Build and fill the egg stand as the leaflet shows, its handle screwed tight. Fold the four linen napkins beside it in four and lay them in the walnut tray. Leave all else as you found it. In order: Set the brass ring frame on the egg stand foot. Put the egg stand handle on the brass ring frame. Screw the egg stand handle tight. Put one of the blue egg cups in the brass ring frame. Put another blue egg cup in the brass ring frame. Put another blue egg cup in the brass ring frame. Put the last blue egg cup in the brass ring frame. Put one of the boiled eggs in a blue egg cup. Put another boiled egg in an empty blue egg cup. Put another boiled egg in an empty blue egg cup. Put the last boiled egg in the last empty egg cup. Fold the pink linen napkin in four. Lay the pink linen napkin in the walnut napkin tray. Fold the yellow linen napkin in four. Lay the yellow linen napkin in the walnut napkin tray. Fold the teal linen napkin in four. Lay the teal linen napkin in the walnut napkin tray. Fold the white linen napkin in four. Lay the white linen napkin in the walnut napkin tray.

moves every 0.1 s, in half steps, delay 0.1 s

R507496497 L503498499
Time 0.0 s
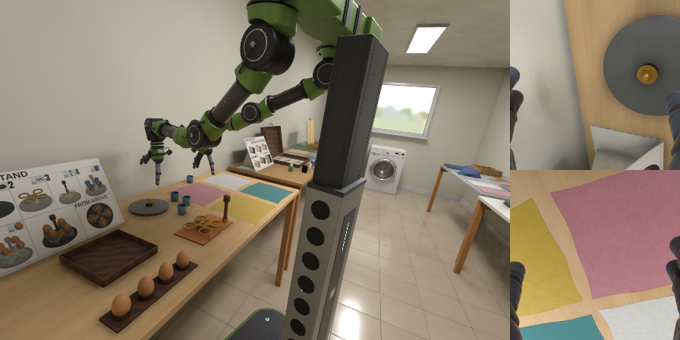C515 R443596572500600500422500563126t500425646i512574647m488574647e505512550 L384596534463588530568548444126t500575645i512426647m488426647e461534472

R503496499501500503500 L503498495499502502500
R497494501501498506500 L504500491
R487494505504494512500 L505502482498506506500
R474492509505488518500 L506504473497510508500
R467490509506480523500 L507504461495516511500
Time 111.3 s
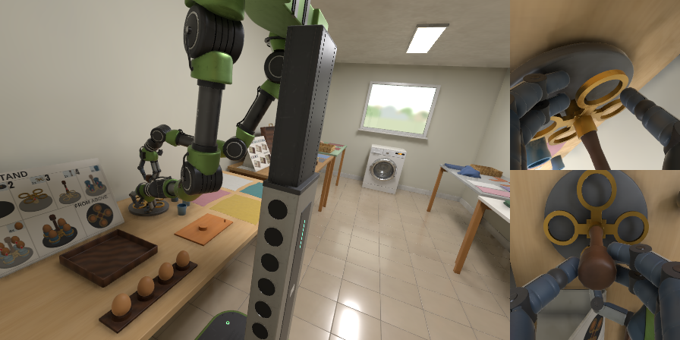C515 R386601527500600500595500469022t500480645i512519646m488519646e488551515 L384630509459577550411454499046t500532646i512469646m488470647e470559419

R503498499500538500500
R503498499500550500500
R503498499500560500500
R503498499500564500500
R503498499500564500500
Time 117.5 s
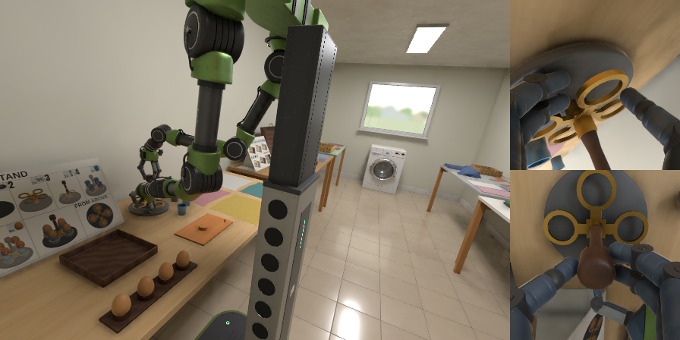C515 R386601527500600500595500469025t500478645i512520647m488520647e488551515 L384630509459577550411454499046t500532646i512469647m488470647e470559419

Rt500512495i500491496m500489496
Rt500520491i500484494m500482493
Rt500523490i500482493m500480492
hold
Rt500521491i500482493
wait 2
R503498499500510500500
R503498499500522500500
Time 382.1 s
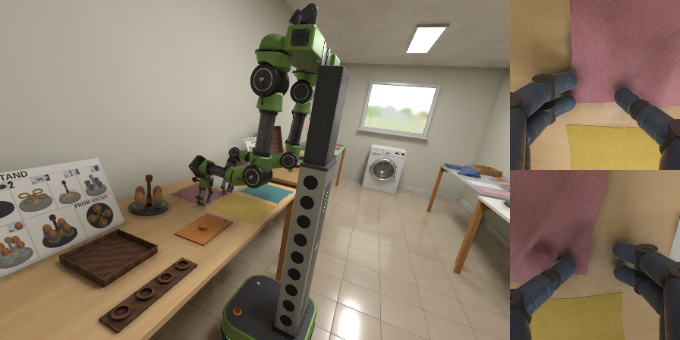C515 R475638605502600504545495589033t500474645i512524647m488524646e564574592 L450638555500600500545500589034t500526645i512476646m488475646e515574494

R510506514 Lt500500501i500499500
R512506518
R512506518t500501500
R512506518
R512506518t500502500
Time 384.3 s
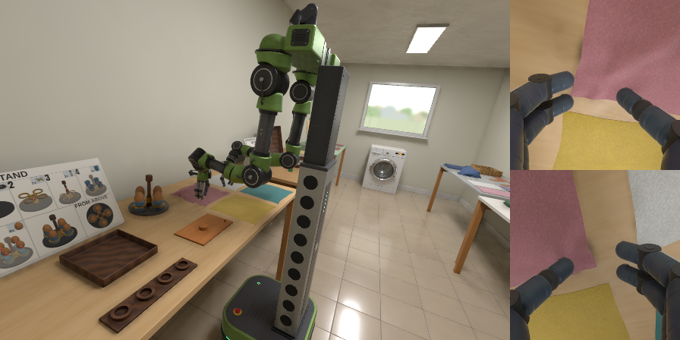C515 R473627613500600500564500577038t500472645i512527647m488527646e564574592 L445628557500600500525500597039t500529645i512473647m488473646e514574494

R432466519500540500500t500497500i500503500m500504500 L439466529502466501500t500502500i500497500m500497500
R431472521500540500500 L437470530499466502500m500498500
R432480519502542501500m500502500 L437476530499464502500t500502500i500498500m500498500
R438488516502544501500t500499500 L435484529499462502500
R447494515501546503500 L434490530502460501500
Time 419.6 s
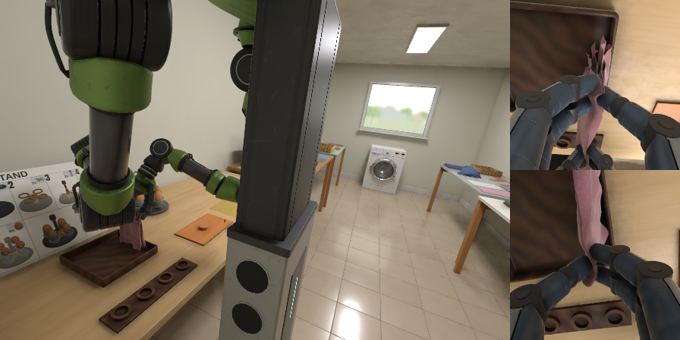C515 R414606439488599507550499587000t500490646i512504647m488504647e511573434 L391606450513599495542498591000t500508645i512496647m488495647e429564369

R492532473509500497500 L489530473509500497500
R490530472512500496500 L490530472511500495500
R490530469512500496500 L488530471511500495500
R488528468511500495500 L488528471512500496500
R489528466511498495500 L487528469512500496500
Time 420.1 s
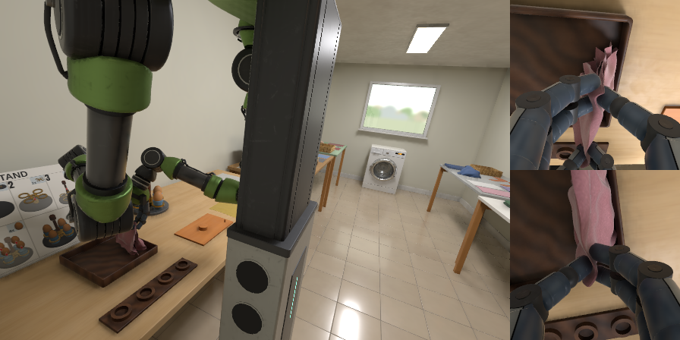C515 R412613434491599514550492586000t500490646i512504647m488504647e510574435 L389613444517599502542491590000t500508645i512496647m488495647e430566364

R488526468509498497500 L487526469511500495500
R489526466509500497500 L488526468511500495500
R488526468509500497500 L487526469511500495500
R488526468512500496500 L487526469512500496500
R488528468513500495500 L487528469511500495500
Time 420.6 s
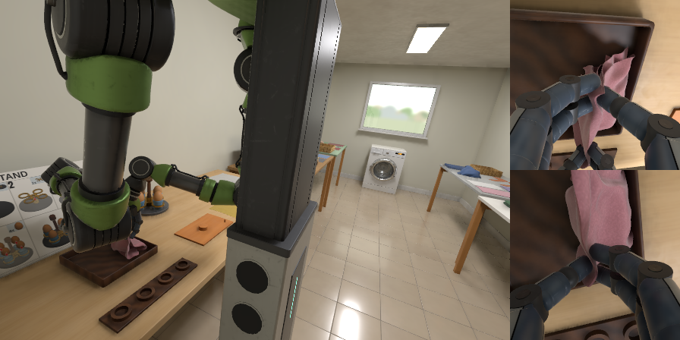C515 R409619428495598521549484586000t500490646i512504647m488504647e507574436 L386619438520597510541482589000t500508645i512496647m488495647e431568358

R488528468512500496500 L487528469511498495500
R488528468511500495500 L487528469511498495500
R489528466511500495500 L488528471513500495500
R489528466512500496500 L488528471513500495500
R489528466513500495500 L488526471513500495500
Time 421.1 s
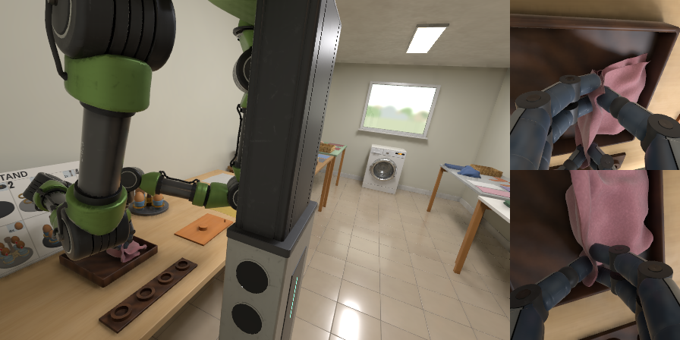C515 R406625422499595530548474584000t500490646i512504647m488504647e501574436 L383625432524595519540473587000t500508645i512496647m488495647e431569354

R488528468513500495500 L488526468513500495500
R488526468512498493500 L488526468512500496500
R488526468511498495500 L487526469511500495500
R490524469509500497500 L487524472509500497500
R490520472509500497500 L491520474509500497500
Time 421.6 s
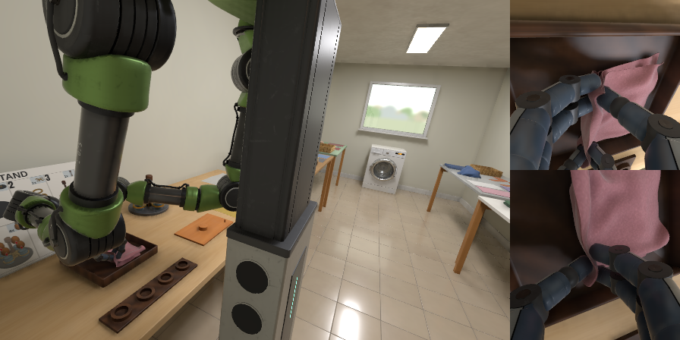C515 R403631416503592539547465581000t500490646i512504647m488504647e494574434 L380631426528592527539464585000t500508645i512496647m488495647e430569351

R492516476509500497500 L493518478509500497500
R495514479 L495514482
R496510485506500499500 L496510488504500498500
R499506490 L497506491
L498502496501500498500
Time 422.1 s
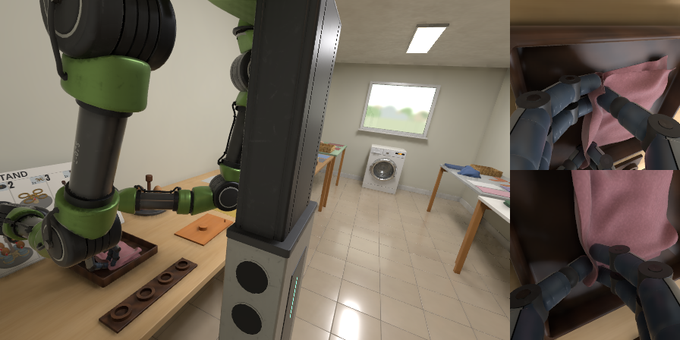C515 R402634411505590544546459579000t500490646i512504647m488504647e488573431 L378634422530590532538458583000t500508645i512496647m488495647e429569350

R501500498
L502498501
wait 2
Rt500523488i500482490m500482490 Lt500480489i500516491m500517490
R503496499t500511494i500495495m500494495 L502496501t500492495i500504496m500505495
Rt500496499i500509499m500509499 Lt500506500i500491499m500492499
R503494499t500491500i500514500m500514499 L502494501t500512501i500486500m500488500
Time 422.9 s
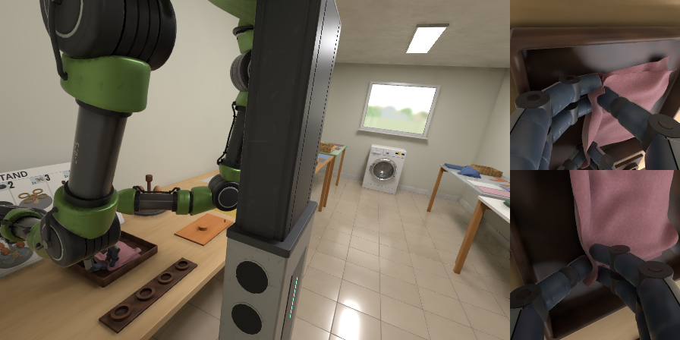C515 R401635411505590544546459579000t500490645i512504647m488504647e488573431 L378635422530590532538458582000t500508644i512496646m488494647e428569350

R503494499t500489501i500514500m500515500 L503494499t500514502i500486501m500487500
R501492498t500492501m500510500 L503492499t500509501i500491501m500492500
R501490498t500497500i500504500m500503500 L502490497t500502500i500497500m500497500
R501488496 L499488497t500499500i500499500
R502486494i500499500 L499486494
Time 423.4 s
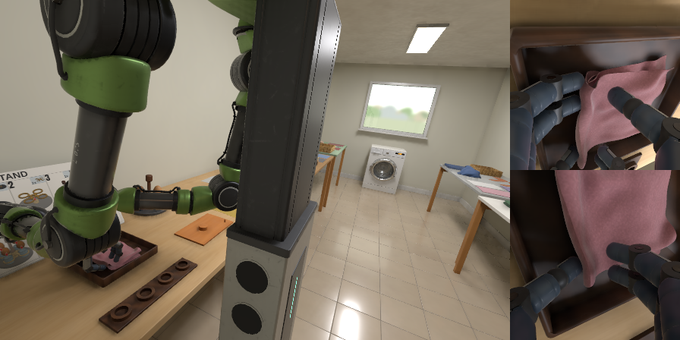C515 R402633411505590544546459579021t500480645i512519646m488519646e488573431 L378633422530590532538458582021t500520645i512482646m488482646e428569350

R501482491 L499484494
R499478490 L496478492
R501474488m500501500 L494474491t500501500
R499474487 L496472492
R499472487497500501500t500497500i500503500m500503500 L499472494499500502500t500503500i500497500m500498500
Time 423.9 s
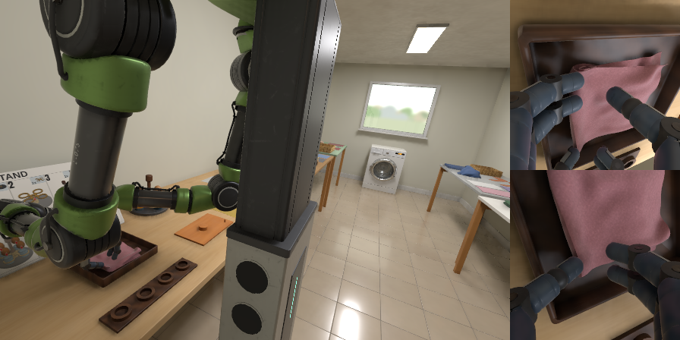C515 R401630409504590544546459579020t500480645i512518646m488518646e487573430 L377630420530590532538458582020t500519645i512482646m488482646e429569349

R498462489493500503500 L497464493495500504500
R500450493489502505500t500497500i500504500m500503500 L496454488491498506500t500503500i500497500m500497500
R502444511484508509500 L496452485487490505500
R503448531479516513500t500498500i500502500m500502500 L494458484484480506500i500498500m500498500
R507458551478520512500 L492466483483470508500
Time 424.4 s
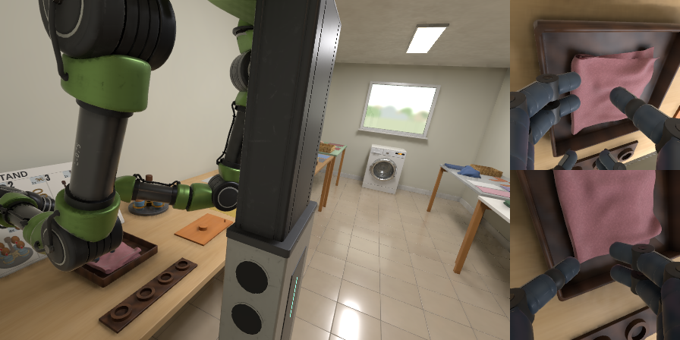C515 R400621407503592539548465580027t500477645i512522646m488521646e488573431 L376622418527592529538462585027t500523645i512479646m488479646e431570348

R508468563479520513500t500498500i500502500m500502500 L487470479482466509500t500501500m500498500
R507474572482518512500 L485474476482464509500i500499500
R506480574483516510500m500502500 L481476475480466508500t500502500i500499500m500498500
R500484575483518510500t500499500 L481478475479466510500i500499500
R497488573483522510500 L480480477481466511500i500498500
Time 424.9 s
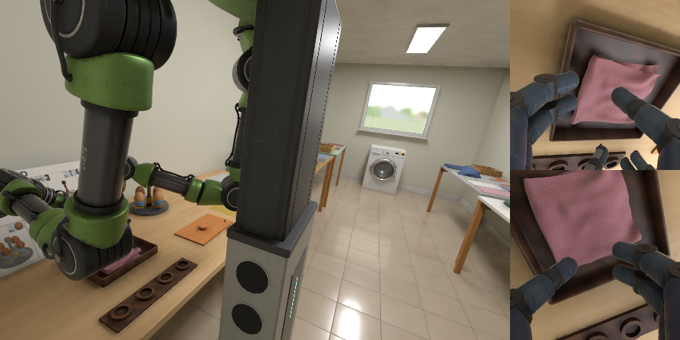C515 R402614420498597525561482577031t500475645i512524646m488524646e497574435 L372616413516596521518476595030t500524645i512477646m488477647e437572345

R493494568486528510500 L480484479481464511500t500501500m500499500
R490496561488536507500 L482490480482464509500i500499500
R485500558491540503500 L484494484484462506500
R481502557490542501500 L485498487488462504500
R475504558490542501500 L486502493492460502500
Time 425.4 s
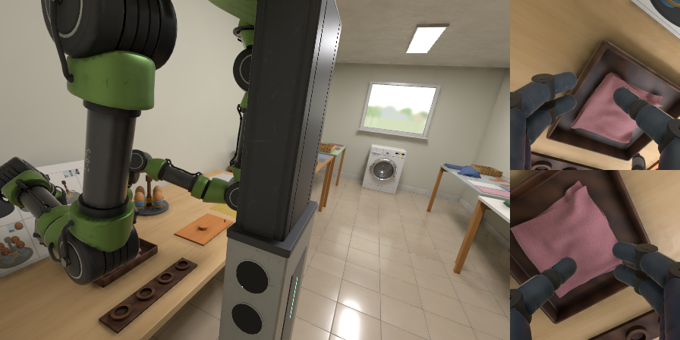C515 R400613434497599515577493563033t500474645i512524646m488525646e500574436 L367613409505599510494490599033t500526645i512475647m488476647e440572344

R471506560490542501500 L486504495493460503500
R469506561492542502500 L486508495493460503500
R466510561492542502500 L486510495493460503500
R461510561492542502500 L485512497494458501500
R460514560492540502500 L484514499494460501500
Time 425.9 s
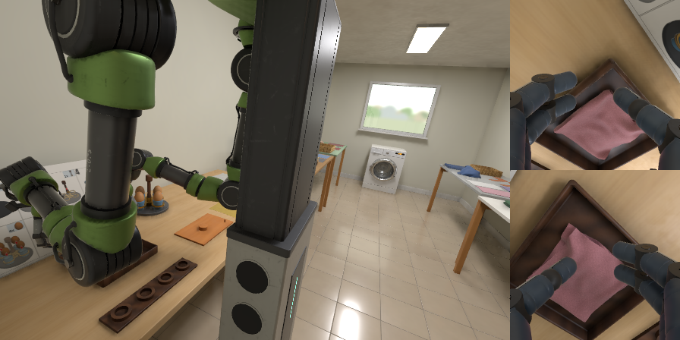C515 R394615446500600507593497537033t500474645i512524646m488525646e494574437 L364614408502600505465496594033t500526645i512475647m488476647e442573344

R459514557492538502500 L484516499494460501500
R463516552492536502500 L484516499493464503500
R469512542494528501500 L490514501494472501500
R480510530496520502500 L494510501496480502500
R490504515 L497506501
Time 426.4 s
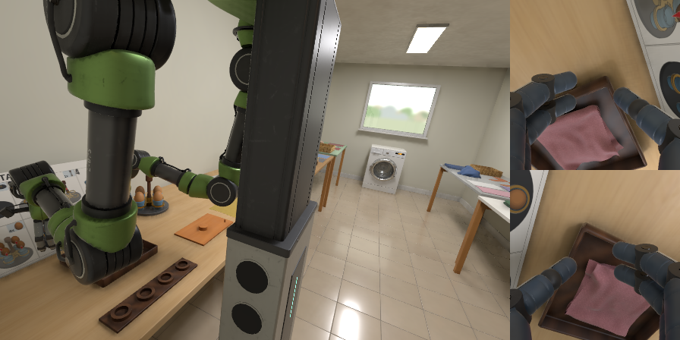C515 R385618458501600501599499510033t500474645i512524646m488525646e486573440 L360618407500600501441499580033t500526645i512475647m488476647e442573344

hold
R500498500
hold
hold
B499499500
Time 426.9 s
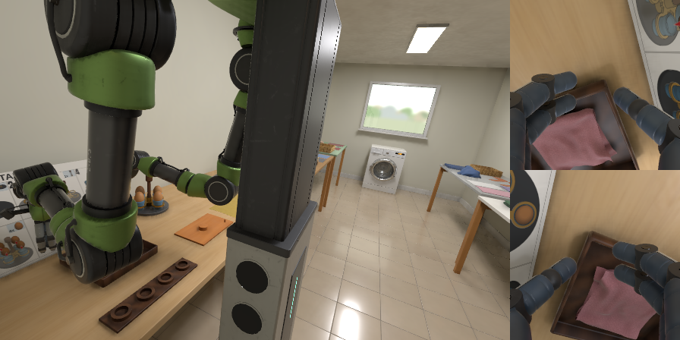C515 R384619460500600500600500506033t500474645i512524646m488525646e485573440 L360619408500600501437499578033t500526645i512475647m488476647e442573345

B498495500
B496488500
B493481500
B490475500
L507496504 B488470499
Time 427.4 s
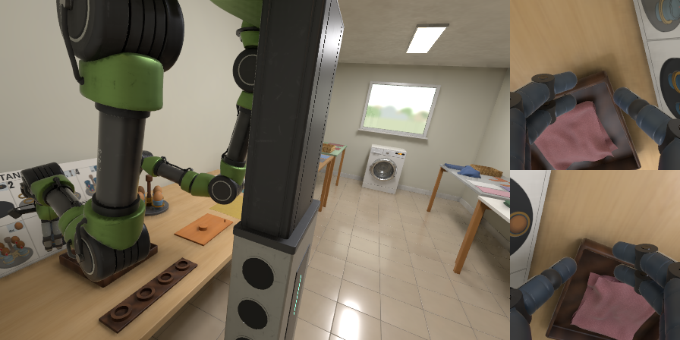C515 R388619464500600500600500506033t500474645i512524646m488525646e488573443 L363619411500600501437499578033t500526645i512475647m488476647e445573348

B486464499
B484459499
B482454500
B480449500
B478445499
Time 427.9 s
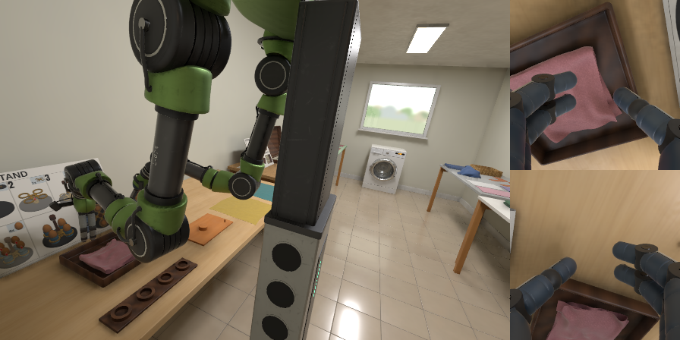C515 R404619479500600500600500506033t500474645i512524646m488525646e503573457 L380619427500600501437499578033t500526645i512475647m488476647e460573362

B477441499
B476437499
B474434499
B473432499
B473431499
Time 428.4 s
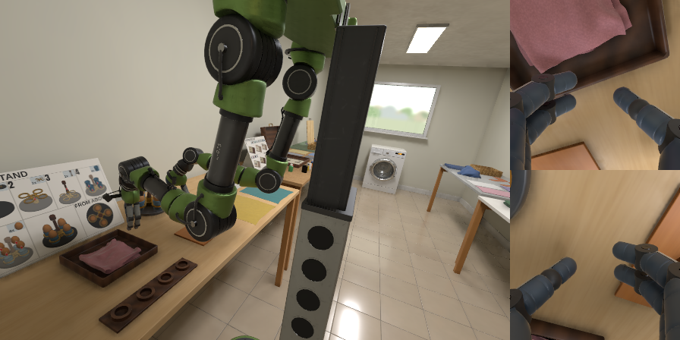C515 R429619504500600500600500505033t500474645i512524646m488525646e528573480 L405619451500600501437499578033t500526645i512475647m488476647e484573385

B472429499
B472428499
B472428499
B472429499
B472430499
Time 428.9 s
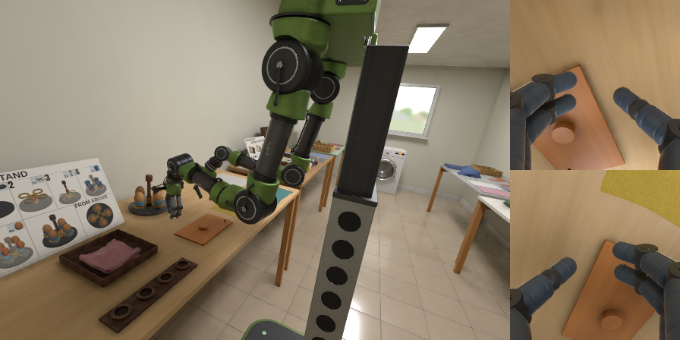C515 R458619531500600500600500505033t500474645i512524646m488525646e556573508 L433619479500600501438499578033t500526645i512475647m488476647e512573413

B473431499
B474433499
B475436499
B476439499
B478443500
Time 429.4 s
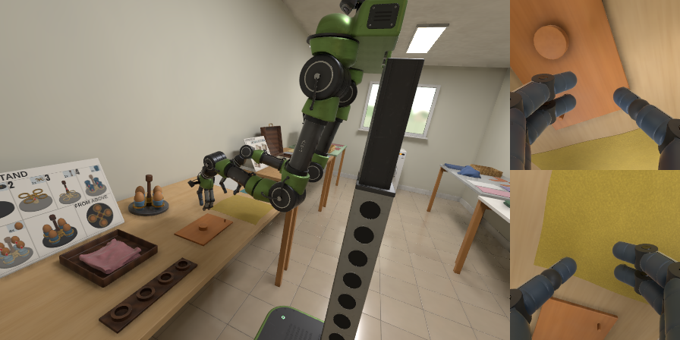C515 R486619557500600500600500505033t500474645i512524646m488525646e584573533 L461619505500600500438499578033t500526645i512475647m488476647e540573439

B479447500
B481452499
B483457499
B485462500
B487467500
